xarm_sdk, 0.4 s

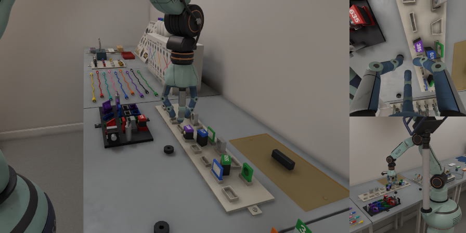R 416 161 108, -1 -2 -100, 69 -73 1, 26, tips 0 -21 147, 18 11 146, -18 11 147. Base. Camera 185 -399 393, 32 84 -43, 94 -35 3
arm.set_servo_cartesian([416.4, 161.2, 108.0, 179.7, 1.2, 43.4])
arm.set_gripper_position(158)
arm.move_thumb(0.0, -21.0, 146.7)
arm.move_index(18.3, 10.9, 146.5)
arm.move_middle(-18.2, 11.0, 146.6)
base.move(0.0, 0.0, 0.0)

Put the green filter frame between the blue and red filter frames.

arm.set_servo_cartesian([457.7, 73.0, 107.7, 179.4, 0.9, 13.8])
arm.set_gripper_position(159)
arm.move_thumb(0.0, -21.8, 147.2)
arm.move_index(18.5, 11.0, 146.9)
arm.move_middle(-18.2, 11.0, 146.5)
